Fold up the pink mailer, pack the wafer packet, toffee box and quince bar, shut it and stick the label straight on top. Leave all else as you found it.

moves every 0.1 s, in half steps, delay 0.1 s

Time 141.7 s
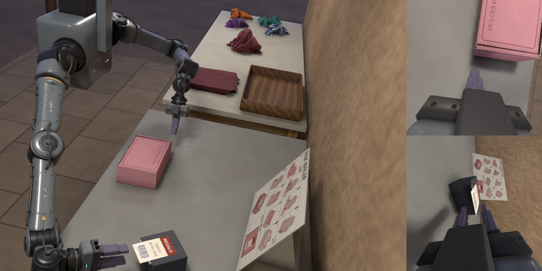C531 R471731462589518541516402507034e400685517 L496733637494588453402504521000e489674742

hold
hold
R517506507
R534510514500498500494
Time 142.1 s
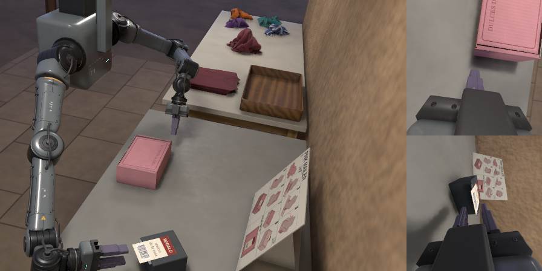C531 R472731462589518541516402508034e400685517 L495733637494588453402504520000e489674742

R543508518
R542504519500500500482
R534502518
R527500513
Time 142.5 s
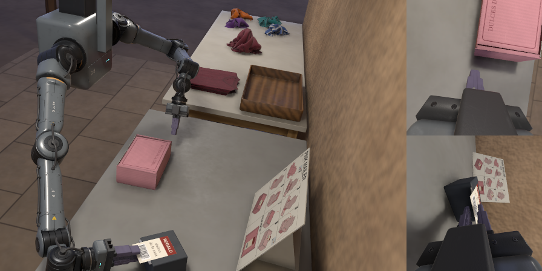C531 R481733466589518542516402507016e402685517 L496733637494588453402504520000e489674742

R516500505
hold
R500500500
R498500501500500500484
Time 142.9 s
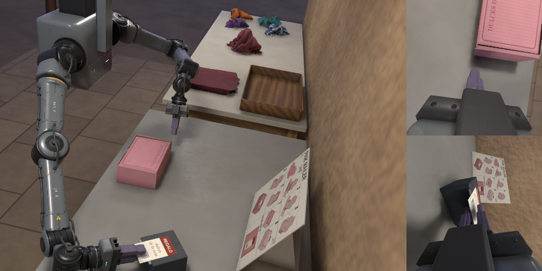C531 R483733467589518542516402507016e403685517 L496733637494588453402504520000e489674742

hold
hold
hold
hold
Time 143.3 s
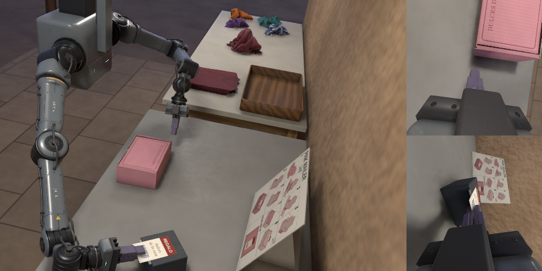C531 R483732467589517542515401507000e403685517 L496733637494588453402504520000e489674742

hold
hold
hold
R500498500
R502490499497500506500
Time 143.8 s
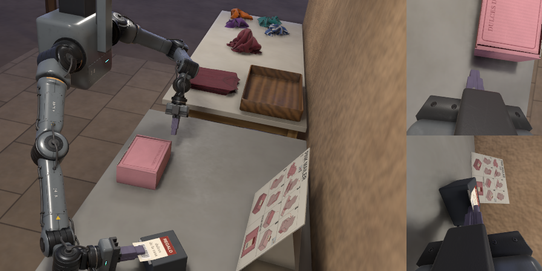C531 R483732467589517542515401507000e402685517 L496733637494588453402504520000e489674742

R504478500495500512500
R509468500494500514500
R513462502490500516500
R508460503491500518500e460396462
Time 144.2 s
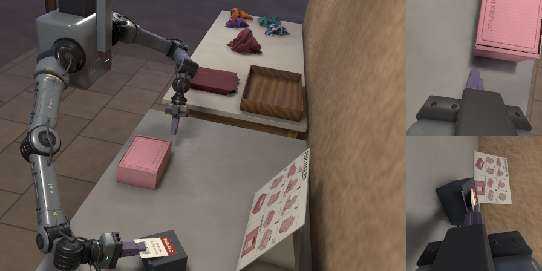C531 R485725468587528541525404513000e395672510 L496733637494588453402504520000e489674742

R501460502495500516500
R498460501495500512500
R496458502497500504500
R496458500503500496500
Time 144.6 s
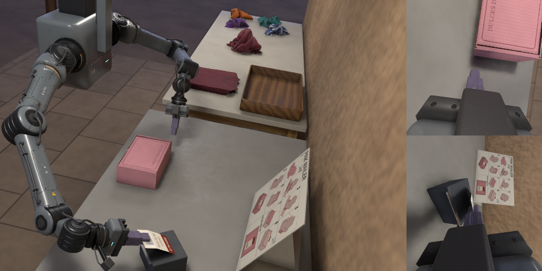C531 R485716468585536539533407516000e388655506 L496733637494588453402504520000e489674742

R497474499
hold
hold
hold
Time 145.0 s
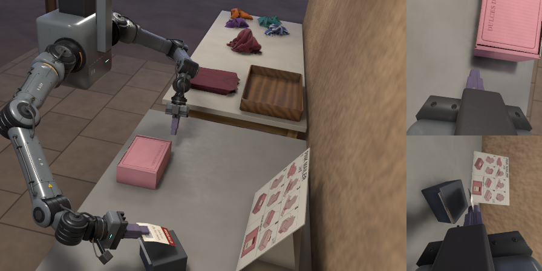C531 R485713468585535540531406514000e386654506 L496733637494588453402504520000e489674742

R500498500
R500492500e500494500 L500494500e500492500
R500480500e502482499 L500480500e500480500
R500466500e500468500 L500466500e500468500
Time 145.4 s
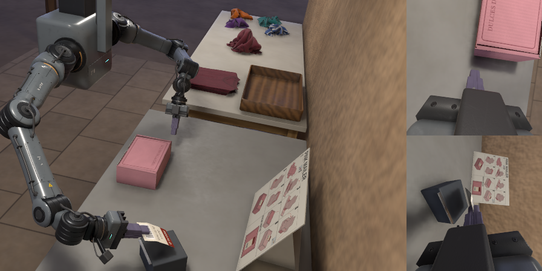C531 R485712468585535540531406514000e386652506 L496731637494588453402504520000e489672742

R500454500e496458500 L500454500e502460499
R500456500e496458500 L500456500e502460499
R500462500e498464501 L500462500e500464500
R500464500e498464501 L500464500e500464500
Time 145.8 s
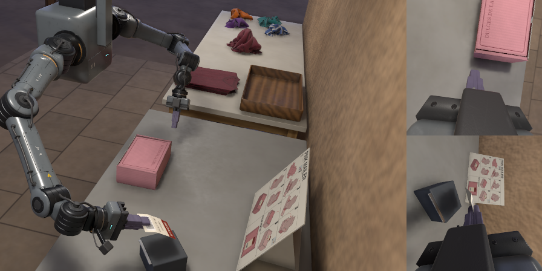C531 R485702468585534540531406514000e386643506 L496722637494588453402504520000e490664742

R500462500e498462501 L500464500e500462500
R500462500e500462500 L502462499e500462500
R500466500e502466499 L500466500e500464500
R500468500e500466500 L500468500e500466500
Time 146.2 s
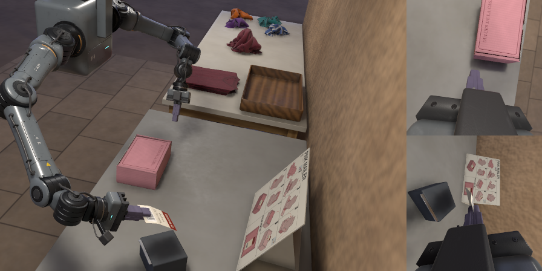C531 R485694468585534540531406514000e385635506 L496714637494588453402504520000e490655742

R500464500e500464500 L500464500e498464501
R500460500e500462500 L500460500e498462501
R500462500e503464501 L500464500e498462501
R500474500e507470501 L500474500e498466501
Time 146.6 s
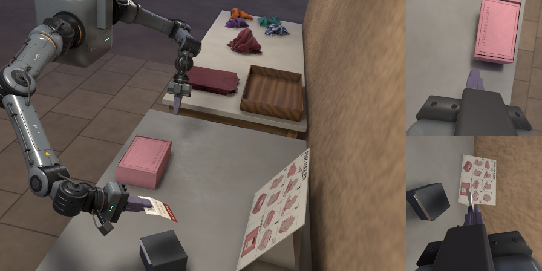C531 R485685468585534540531406514000e386626506 L496705637494588453402504521000e490647742

R501488502e507484501 L500488500e496480502
hold
hold
R499498498
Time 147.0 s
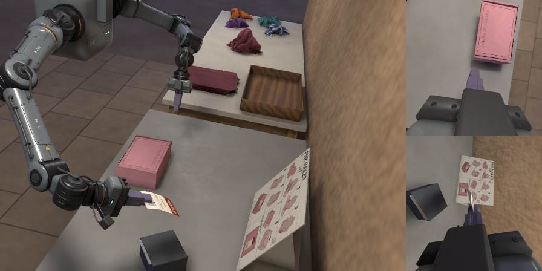C531 R485684468585534540531406514000e387624506 L496703637494588453402504520000e489645742

hold
R498500501
R496504518499502498500 L498502496
R492510540499504498500 L497504490502500499500
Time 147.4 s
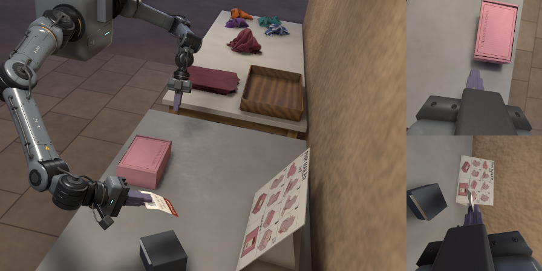C531 R485684469585534539531406514000e385623506 L496703637494588453402504520000e489645742

R488514563501508497500 L496508484504500500500
R485518578501512497500 L496512480506498499500
R480522592501514497500 L497514477
R479524602501514497500 L495516473504500500500
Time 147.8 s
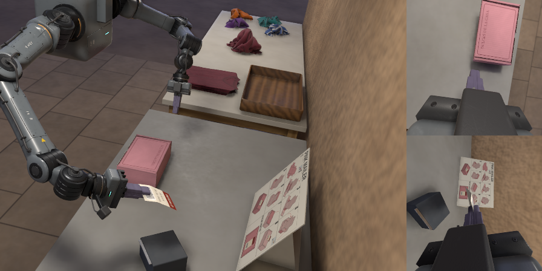C531 R481688486589532532530405512000e372617507 L495706633495590456402504520000e491646736

R481522605501514497500 L496516471504500500500
R482522604501514497500 L495516469504498498500
R480524603500514496500 L494516471504498498500
R478524604500514496500 L494516471504500500500
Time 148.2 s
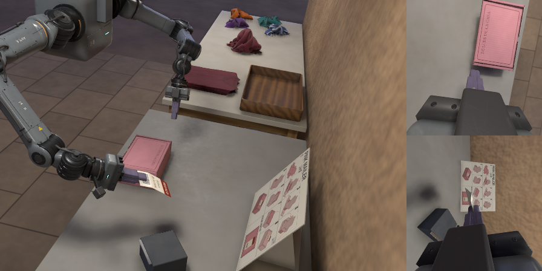C531 R477693509593530521529405508000e365613509 L494710626495591459402504519000e493648727

R480524603503512496500 L496516471504500500500
R482524604503512496500 L495516469504500498500
R481524605500514496500 L495516469504498498500
R481524605500514496500 L496516471504498498500
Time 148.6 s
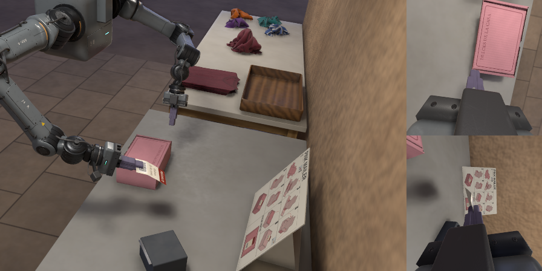C531 R472698532595527512527404505000e368616508 L493713619496592462402504519000e493649719

R481524605500514496500 L496516471504500500500
R480524603500514496500 L496516471504500500500
R480524603501514497500 L494516471504498498500
R480524603501514497500e554618526 L495516473504498498500
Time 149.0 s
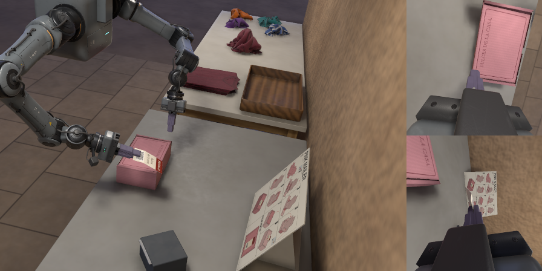C531 R467704555597525501525403502000e382633508 L492717613497594465402504519000e493650710

R481524598500514496500e530628541 L495514478
R482524591500514496500e506626554 L497510481504500498500
R485522587502512495500e478618566 L497508486504500500500
R486526584501512497500e456612580 L499506489
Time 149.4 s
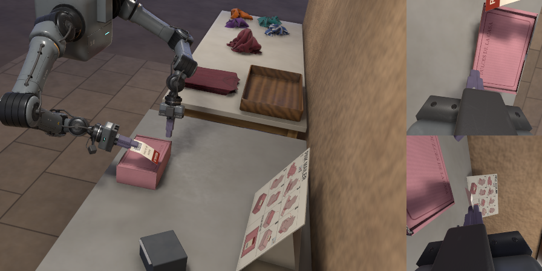C531 R463709576597522492522403499000e383660519 L491719608497595468402503518000e493650704

R488532581501512497500e446604591 L498504492502500499500
R493540578501512497500e447592598 L498502496
R499542571501510497500e452574598 L499500498
R504538554e462550579
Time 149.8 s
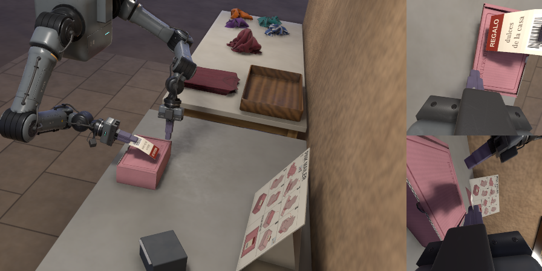C531 R462716591596521484521402497000e372680540 L491720607498595469402504518000e493650702

R504536538e472528553
R502532517e476514535
R498530505500500500500e476506524
R496526500e481502515
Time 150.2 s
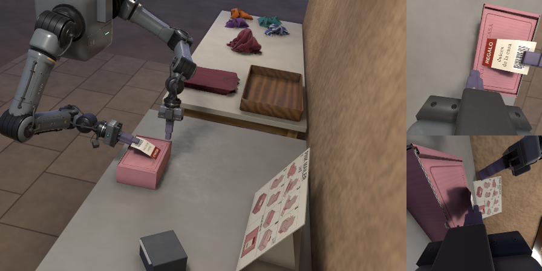C531 R462724597596520482520402496000e366684549 L491720607498595468402504518000e493650702

R498518501e485502510
R500510500
hold
hold
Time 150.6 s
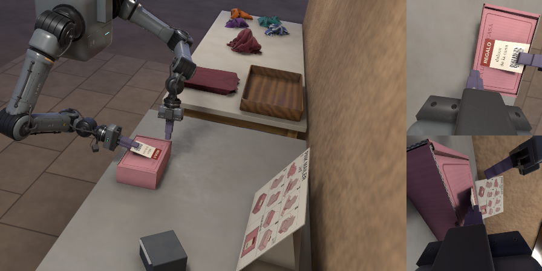C531 R462727598596520482520402496000e364685551 L491720607498595468402504518000e493651702

hold
R500502496 L486502478504498500500e500488466
R498504492e488496502 L471506454509498500500e500472430
R499504489e483496507 L459508431510500497500e490474408
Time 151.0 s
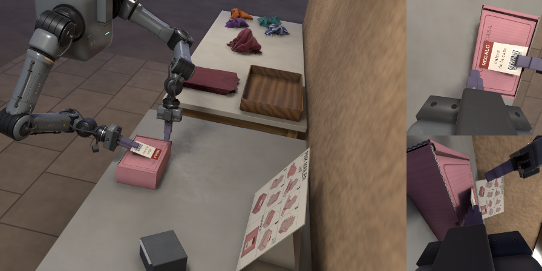C531 R462728596596520482520402496000e363684551 L487721601498596472402503518000e493648695

R498504496e486498507 L456516428510500497500e477490404
L467530450508500498500
L482542474508500498500
L493536490
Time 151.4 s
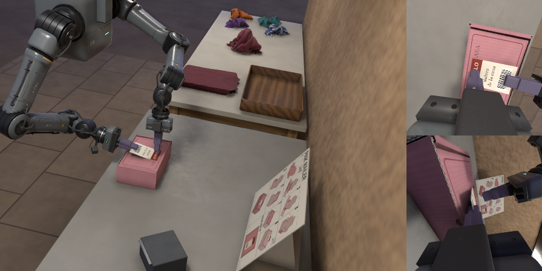C531 R462728596596520482520402496000e361684551 L481727591499598478402503518000e488648678

R501500502500500500512 L498524496
L501516502
L501512502
L500506500
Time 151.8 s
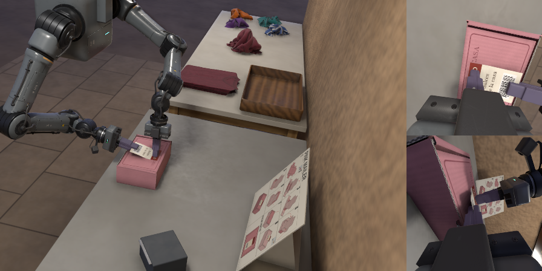C531 R462728597596520482520402496012e361684552 L480731591500598479402504518000e486649677

R497498499
R496498500
R494498501
R484498504e479496507
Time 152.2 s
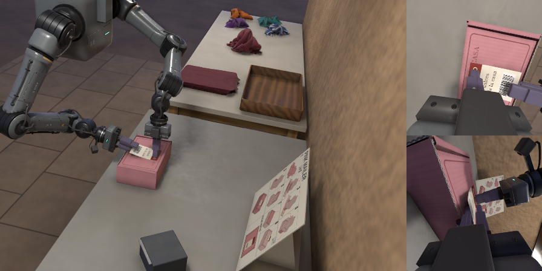C531 R461728597596520482520402496012e361684551 L480731591500598479402504518000e486649677

R469496505e464490512 L500504500
R453496509e456484514 L498496501
R442496510e447478514 L494490501
R433494506500500504500e447470503 L478492505
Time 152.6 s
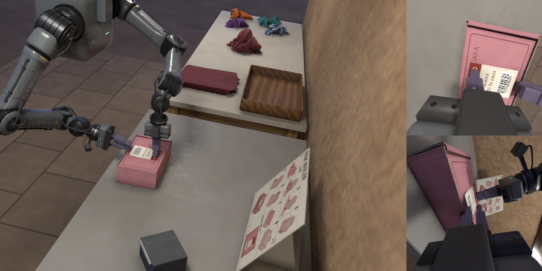C531 R450727599596521482521402496012e351680554 L479729591500598478402504518000e487649677

R430488492501500511528e450460486 L465498507
R441482452502500512500e465442451 L475508504
R458476411503500510500 L491514500
R474472385503500510500 L501510497
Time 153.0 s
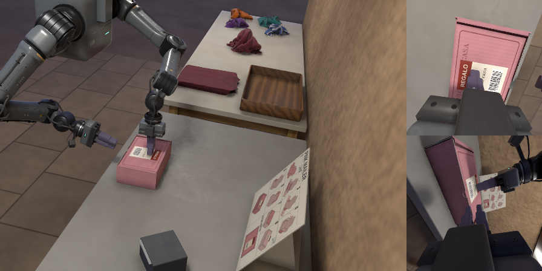C531 R438722585594530483529404494018e343668544 L475731592500598478402504518000e486651678

R479474382501500511500 L501504497
R481476395501500511500 L499496498
R484480414501500511500 L494488501
R488486434502502512500 L478490505
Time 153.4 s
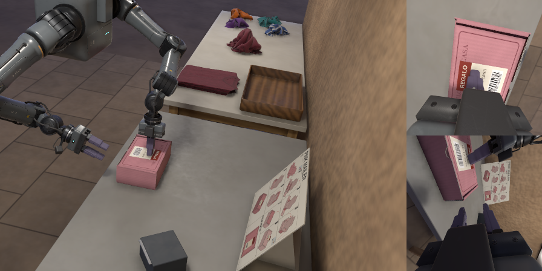C531 R434718565592537484536407494040e349648523 L474730592500598479402503518000e486650678

R491490453501502511500 L468500508
R493494474501500506500 L474510507
L490516503
L500512500
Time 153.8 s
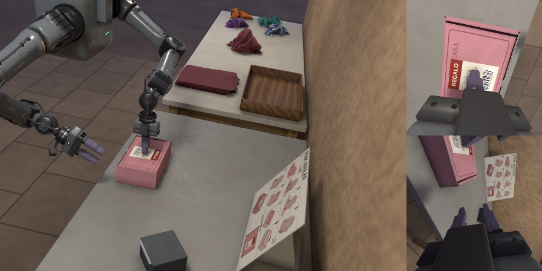C531 R433716559589542484541409493040e354640517 L469731593500598478402504518000e485652678

L500504500
L500496500
L494488501
L480488504
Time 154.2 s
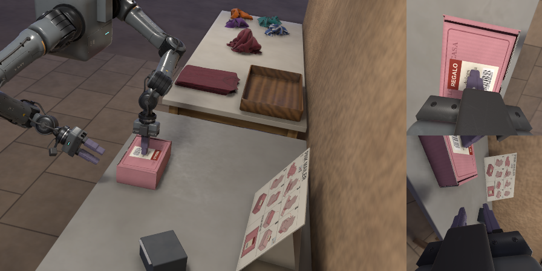C531 R433716559589542484541409493040e354640518 L468729593500598478402504518000e485652678

L467498506e502492495
L475510504e504486491
L492516502e503490494
L500512500
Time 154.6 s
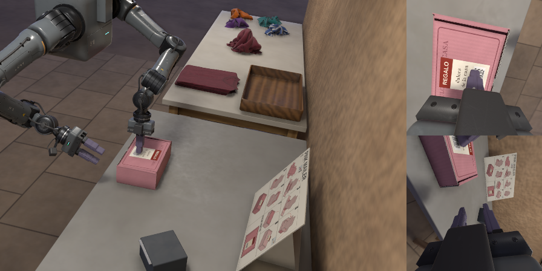C531 R433716559589542484541409493040e354640518 L464731594500598478402504518000e486650677

L500504500
L498494501
L494486501
L480488504
